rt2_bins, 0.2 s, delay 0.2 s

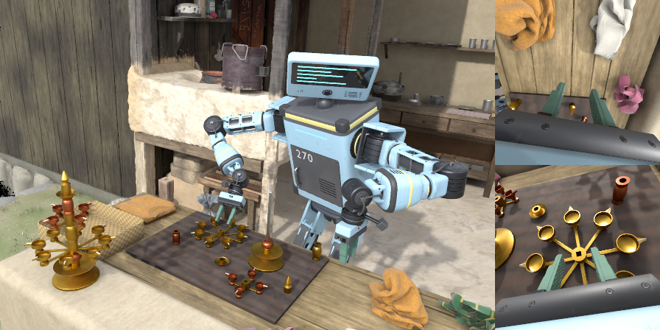R 424 -191 79, 67 30 -68, 40 -92 -1, 46. L 434 437 237, -1 0 -100, 99 14 -1, 43. Base. Camera 1367 1027 900, -62 -71 -34, -76 64 5

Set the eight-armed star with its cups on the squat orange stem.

0 131 130 120 125 128 128 148 128 128 128 128 128 128 156 128 128 128
